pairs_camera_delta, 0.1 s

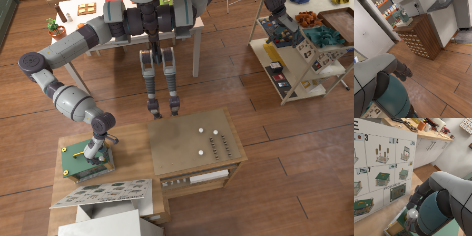R -407 214 1087, 6 52 85, -80 53 -27, 18, tips 22 38 153, 34 76 154, 8 76 155. L 605 -436 1172, 5 51 86, -96 -21 18, 119, tips 22 14 152, 30 -130 154, 6 -130 154. Base. Camera 1210, -4 -52 -86

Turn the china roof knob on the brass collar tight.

R: position x=-1 y=+1 z=+0 rotation rx=+1.9 ry=+12.8 rz=+22.6 grip=-15 thumb thumb_x=+1 thumb_y=+15 thumb_z=-4 index index_x=-1 index_y=-7 index_z=-2 middle middle_x=+0 middle_y=-8 middle_z=-3 | L: position x=-1 y=+0 z=-1 rotation rx=-0.1 ry=+0.0 rz=+0.0 | base forward=+0 left=+0 turn_left=+0.0
